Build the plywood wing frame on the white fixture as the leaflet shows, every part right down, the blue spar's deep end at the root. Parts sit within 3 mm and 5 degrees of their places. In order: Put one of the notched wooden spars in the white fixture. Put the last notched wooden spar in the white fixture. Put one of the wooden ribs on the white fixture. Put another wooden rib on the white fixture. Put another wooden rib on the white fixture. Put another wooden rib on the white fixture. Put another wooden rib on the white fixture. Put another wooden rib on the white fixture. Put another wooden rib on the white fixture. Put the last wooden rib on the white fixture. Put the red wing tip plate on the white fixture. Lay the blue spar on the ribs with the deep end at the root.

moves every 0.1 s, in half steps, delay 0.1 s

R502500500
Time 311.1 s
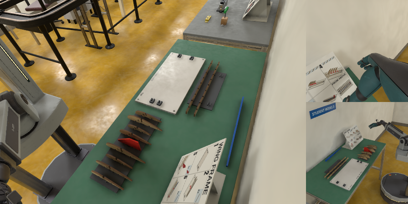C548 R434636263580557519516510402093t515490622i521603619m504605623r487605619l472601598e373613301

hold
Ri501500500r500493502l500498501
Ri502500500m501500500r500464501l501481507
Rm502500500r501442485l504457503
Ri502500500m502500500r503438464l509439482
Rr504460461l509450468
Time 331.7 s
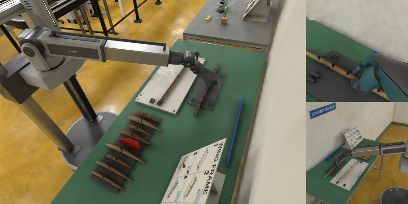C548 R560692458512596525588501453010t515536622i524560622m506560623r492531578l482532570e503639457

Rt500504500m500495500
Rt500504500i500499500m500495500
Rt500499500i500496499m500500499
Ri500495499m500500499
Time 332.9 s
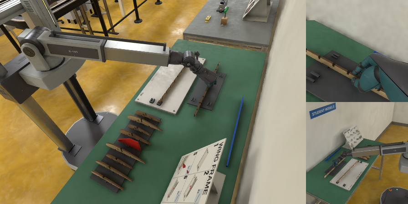C548 R560692458512596525588501453001t515540622i524556621m506556622r492530575l483531567e503639457

R488464504t501513494i499493498m499493497r500499496
R466454514500498500500i499494498m499494497r500499496l501499496
R442456528t501513495i499495499r500499496
R422470540498500500500r500499496l501500497
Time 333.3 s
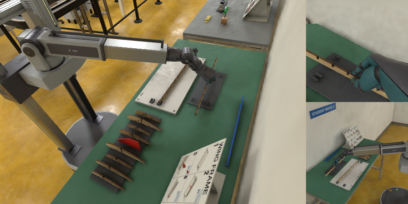C548 R557686459512596525589500455001t515539622i524555621m506556623r492529571l483530562e499633458

R408480548r500499496
R406482548t501512495r500500496l500501498
R406484548
R406484548i499496499r500500497l500501499
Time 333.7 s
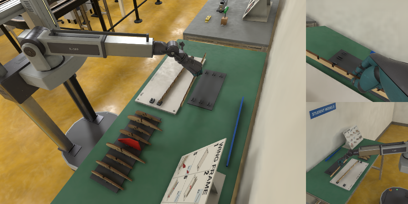C548 R539680469513596524589499455002t515539622i523555621m507555622r492528567l484530559e481629467

R408484546500500500500m499495498r500500497
R406484546
R406490548
R410496548500500502500
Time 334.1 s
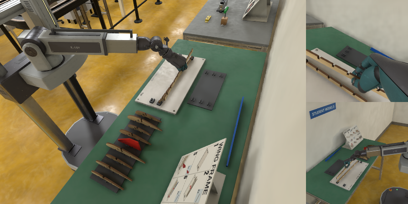C548 R518677480514596523589498455002t515539622i523555621m506556623r492528565l483531557e460625476

R424506540
R450520524
R476522510
R492512504
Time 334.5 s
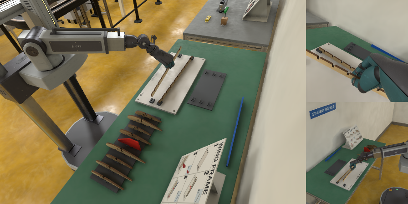C548 R502678488514596523589498454002t515539622i523555621m506556623r492528565l483531557e444626483

hold
hold
Rt502511496m500494497r499501498
R502506496498500502500
R502516496496500502500
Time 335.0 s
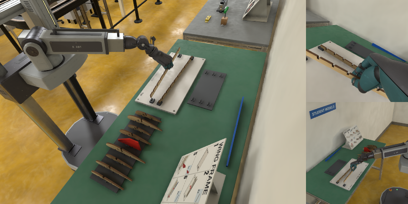C548 R501679489513596523589499454002t515539622i523555621m506556623r492528565l483531557e443627484

R502524498494500502500
R502528498494500504500
R504524498496500504500
R502518496
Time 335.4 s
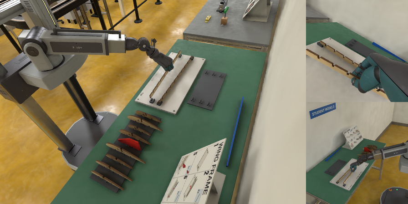C548 R501684489511597519589499455002t515539622i523555621m506555622r492529564l483531557e445631485

R500510496
R498504498
R498502500
R498502500
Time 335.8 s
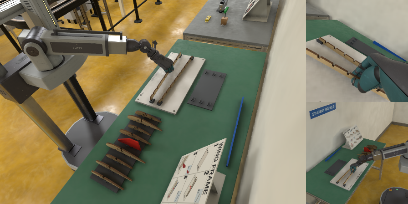C548 R501687488510598519589499455002t515539622i523555621m506555622r492529564l483531557e445633485

R500502500
R502506500
R504506498
R504502498
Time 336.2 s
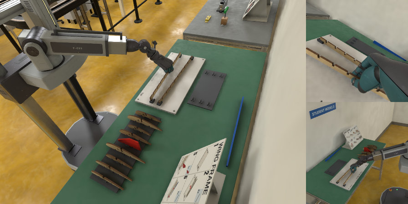C548 R501688489510598519589499454002t515539622i523555621m506556622r492529564l483531557e445633486

hold
hold
hold
R500498498498500500500
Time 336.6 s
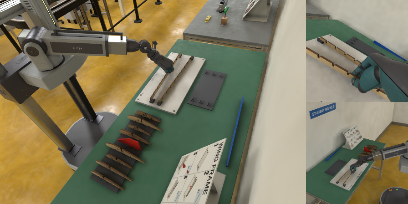C548 R501688489510598519589499455002t515539622i523555621m506555622r492529564l483531557e446633486

R500492498496498500500
R500488498496496502500
R500488498
Rt500511496m499494497
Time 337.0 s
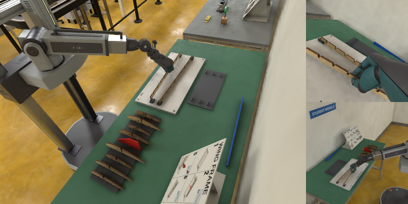C548 R501686489509598516590499456002t515539622i523555621m506555622r492529564l483531557e446632486

hold
hold
R502498496500498502500
R502498494502498502500
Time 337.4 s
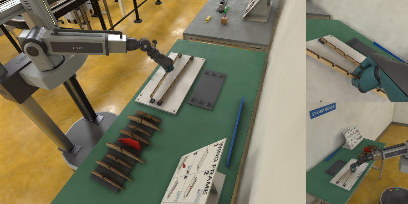C548 R501686489509598516590499456002t515539622i523555621m506555622r492529564l483531557e446631486

R502504494
R500508496502500500500
R498506498
hold
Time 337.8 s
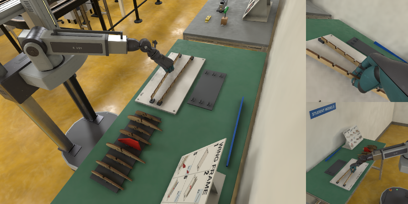C548 R501687489508598518590500457002t514539622i523555621m506555622r492529564l483531557e446632485

R498502498
R498502500
R500504500
R504506500
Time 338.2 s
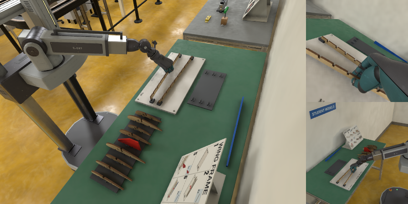C548 R501687489508598518590500457002t515539622i523555621m506555622r492529564l483531557e446632485

hold
R502502498
hold
hold
R500504498504500500500
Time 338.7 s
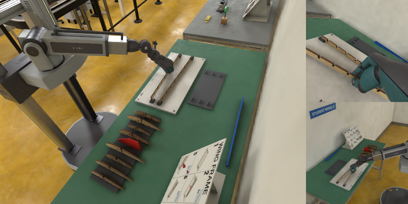C548 R501688489508598518590500457002t514539622i523555621m506555622r492529564l483531557e446633485

R500508498506500500500
R502506498
R504504496502500500500
R502504496
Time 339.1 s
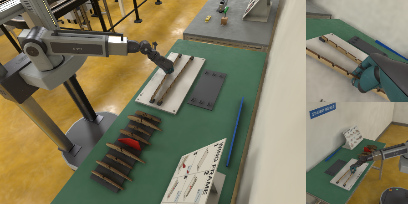C548 R501689489508598520590501457002t514539622i523555621m506555622r492529564l483531557e446634485

R500506498502500500500
R500506498
R500504498502500500500
hold
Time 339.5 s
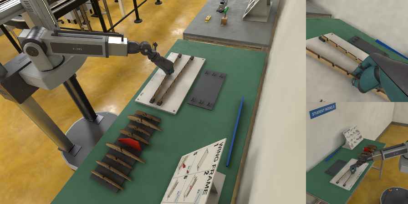C548 R501690489508597521590502457002t514538622i523555621m506555622r492529564l483531557e446635484

hold
Rt501508497i500497499m500495498r500500499
Rt500503499i500499500m500498499l501500500
Rt500499500i500501500m500501500r499500500l499500500
Rr499500500l499500500
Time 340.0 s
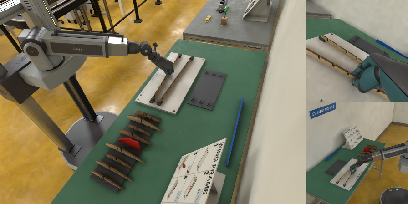C548 R501691489508597522590502457002t515538622i523555621m506555622r492529564l483531557e446635484

Rt500499500i500501500m500501500r500500499l500500501
Ri500501501m500501500r501500500l501500500
Rt500497500i500503501m500503500
R500498496t500494499i500507501m500507500r500500503l500500502
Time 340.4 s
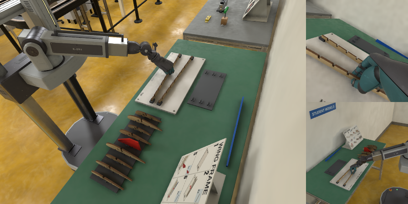C548 R501691489508597522590502457006t514536622i523556622m506557622r492529564l482531557e446635484

R500486496t500491499i500510501m500510500l500499506
R500472496t501500500i500502500m500501500r499501509l500500510
R494470478t501500500i500501500m501500500l500500505
R486476458498496498500l500502508
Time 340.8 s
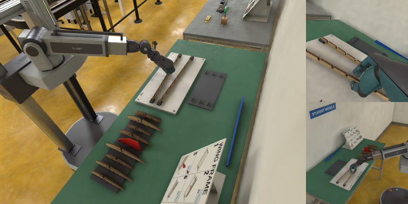C548 R501687488508597522590502457018t515531622i523563623m506564622r492529571l482530563e446633484

R482484448494486496500r500501503
R482490448488474496500r500501503l500502506
R480494442486468494500r500501503l500501502
R478496438486468494500l500501502
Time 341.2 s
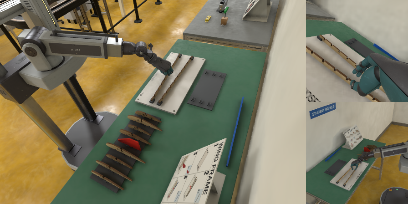C548 R497684478508598517595497470017t515532622i523563623m507563622r492531577l482532569e442630475

R474496430484468494500
R472496424484468494500
R470496420484468496500
R472494420484468496500
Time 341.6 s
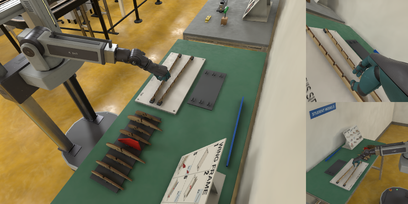C548 R491683462510599508599491494017t515532622i523563623m507563622r491531578l482533570e435630461

R472494422484466494500
R470496422484466494500
R468496420484468496500
R468496418484468496500
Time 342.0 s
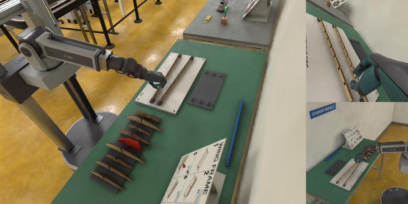C548 R486682448513599501598487517017t515532622i523563623m507563622r492531578l482533570e429629445

R466496420484466496500
R466496420484466496500
R464496422484468496500
R464496422484468496500
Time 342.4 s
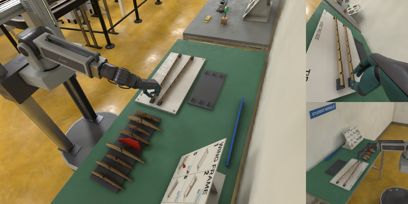C548 R478680428518598492589487544017t515532622i523563623m507563622r492531578l482533570e424629429

R458496414486472496500
R454496406490476496500
R450494404490480498500
R450494404490482498500
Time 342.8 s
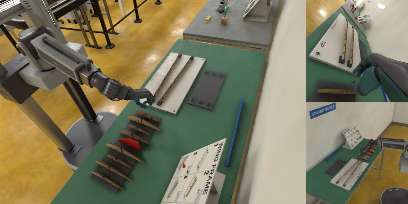C548 R468679410525596488577488562017t515532622i523563623m507563622r492531578l482533570e418628413

R448494404490480498500
R446496404490480500500
R444496406490480500500
R444496406490480498500
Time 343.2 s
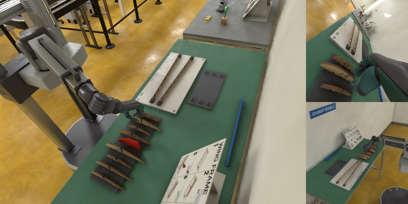C548 R457678390529594485567491574017t515532622i523563623m507563622r492531578l482533570e410627394

R444496406490480498500
R444496406488480500500
R446496408488478500500
R448500412488476498500
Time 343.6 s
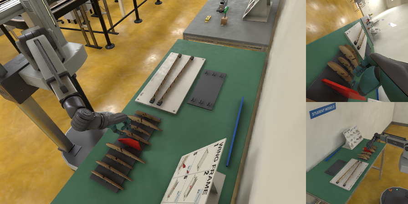C548 R446676372534593483556494583017t515532622i523563623m507563622r492531578l482533570e402626376

R460506432492484500500
R472508452
R486506474
hold
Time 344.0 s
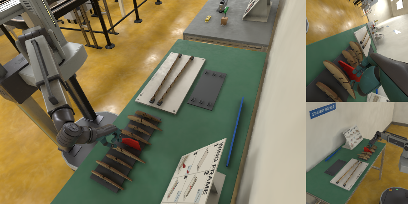C548 R436677357537591482546498589017t515532622i523563623m507563622r492531578l482533570e396626362

R502502500
hold
hold
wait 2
R504502502
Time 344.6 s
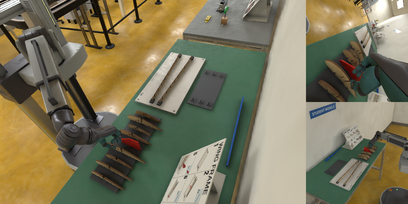C548 R436677356537591482546499589017t515532622i523563623m507563622r492531578l482533570e396626361

hold
hold
hold
R500514500
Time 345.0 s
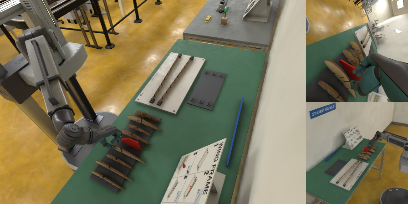C548 R437677357537591482546499589017t515532622i523563623m507563622r492531578l482533570e396626361

R500528500498502502500
R500536500
R502536500
R502532500
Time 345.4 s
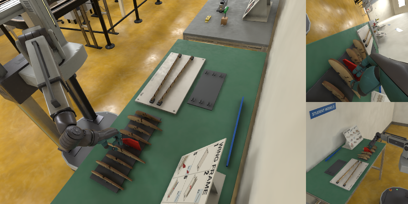C548 R436683357536591481547500588017t515532622i523563623m507563622r492531578l482533570e396630362

R502524500
R500512500
hold
hold
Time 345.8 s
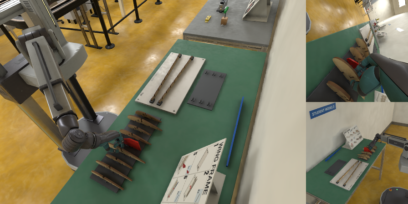C548 R436688357536591481547500588017t515532622i523563623m507563622r492531578l482533570e397634362

R502500500t500501500i500499500m500499500
Rt500504500i500496499m500496500
hold
Rt500504500m500496500
Rt500503500m500496500
Rt500503500i500501500m500496500
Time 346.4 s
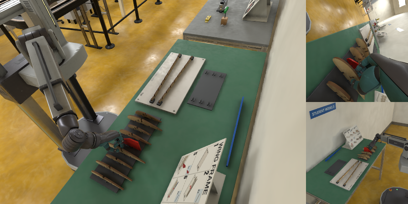C548 R436688357536591481547500588009t515535622i523559622m507559622r492531578l482533570e397634362

Rt500503500m500496500
Rt500504500m499496500
Rt500499500i500501501m499501500
Rt500504499i500503501m499498499r500500499
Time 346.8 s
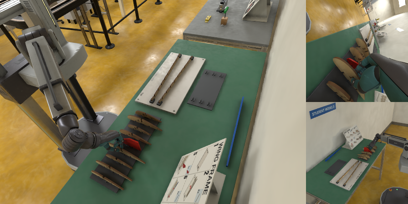C548 R436688357536591481547500588006t515537622i523560622m507556623r492531578l482533570e397634362

Rt501511495i500499500m500494497r500499497l501499498
Rt502518492i499494498m500490495r500499496l501499496
Rt502517492m499490495r500499496l502499496
Rt502516493i499495499m499489495r500499496l502500496
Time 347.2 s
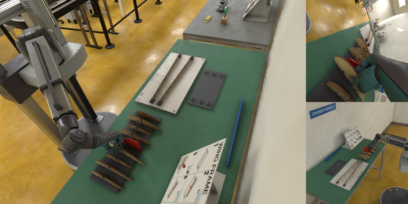C548 R436688357536591481547500588004t515539621i523561623m506556623r492531577l482532569e397634362

Rm499488495r500499496l502500496
R502498500500498500500r500499496l501499496
R502496500498492500500r500499496l501499496
R500492500494486502500i500498499r500499496l500499496
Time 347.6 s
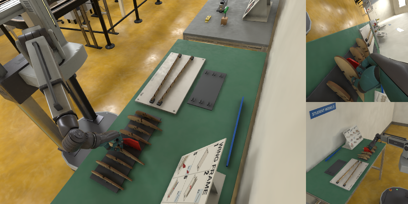C548 R436688357536591481547500588002t516540621i523557622m508555623r492529573l484532563e397634361

R500488500490478506500
R502478500488472508500t500515493m497489494r500499496l500500497
R502444500492480504500
R502414502498492502500t499514494i499495499m498490495r500500496
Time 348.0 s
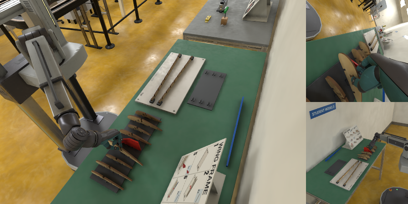C548 R436685357536591481532507595001t517541621i523559622m508555623r492528568l483530559e400630361

R512406524
R528418548
R542448574
R550476588
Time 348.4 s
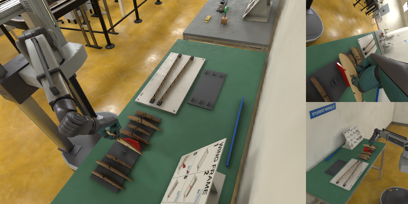C548 R439666362536591481528509596001t517541621i523559622m507554623r492528565l483531557e403614365

R554494598
R554504598
R552508598502500500500t498513494r500501498
R554508598502500502500
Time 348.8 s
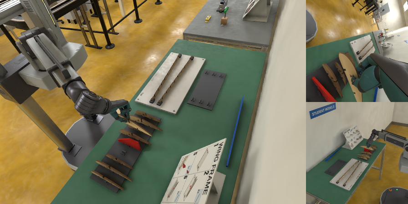C548 R450664382535591481528509595001t517541621i523559622m507554623r492528565l483531557e411612383

R554508598
R552508598
R552508598
R552510596
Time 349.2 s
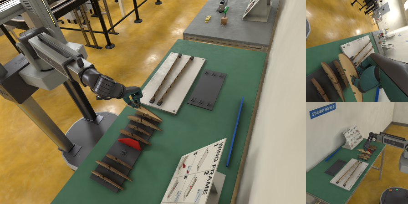C548 R461665403534592481528509595001t517540621i523559622m507554623r492529565l483531557e420613401

R554510596
R554508598502500500500
R552508596
R552508596
